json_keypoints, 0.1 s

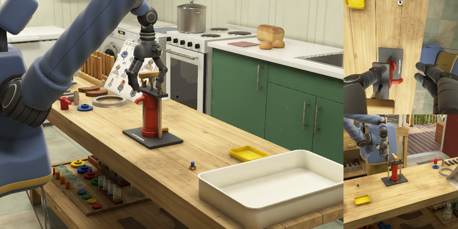R 565 -124 254, 0 0 -100, -100 -6 0, 72, tips 0 -47 176, 15 47 178, -15 47 178. Camera -333 -1966 742, 46 84 -28, 88 -48 0
{"arm": {"points": [565.3, -124.8, 374.3, 610.7, -121.6, 254.2, 519.2, -127.1, 254.4], "thumb": [0.0, -47.2, 176.5], "index": [15.2, 47.0, 177.6], "middle": [-15.2, 47.0, 177.6]}}

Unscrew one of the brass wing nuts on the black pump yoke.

{"arm": {"points": [591.7, -125.8, 373.9, 637.6, -123.2, 253.7, 545.0, -128.5, 254.0], "thumb": [0.0, -48.4, 176.6], "index": [15.2, 47.3, 177.7], "middle": [-15.2, 47.3, 177.7]}}
